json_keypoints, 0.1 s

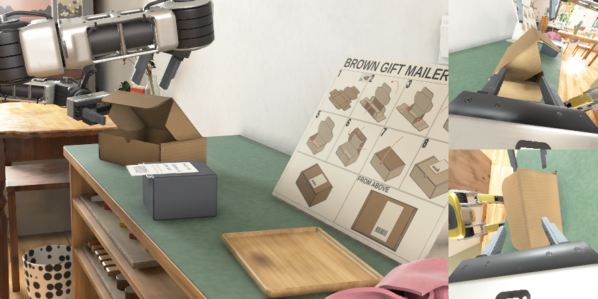R 453 -60 193, -23 34 -91, 97 10 -21, 74. L 460 94 94, 6 -98 -18, -100 -5 -7, 70. Base. Camera -436 -1244 340, 67 71 -20, 73 -68 1
{"right": {"points": [480.2, -100.8, 302.6, 407.2, -64.8, 202.8, 498.3, -55.1, 183.5]}, "left": {"points": [451.9, 212.0, 115.0, 414.8, 91.8, 90.6, 504.3, 96.4, 97.3]}, "base": [0.0, 0.0, 0.000]}

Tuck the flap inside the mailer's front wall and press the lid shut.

{"right": {"points": [492.1, -52.4, 299.9, 411.2, -26.5, 203.1, 500.4, -21.4, 175.1]}, "left": {"points": [454.8, 211.4, 114.8, 415.6, 91.2, 94.0, 505.4, 95.5, 94.0]}, "base": [-0.1, 0.1, 0.000]}
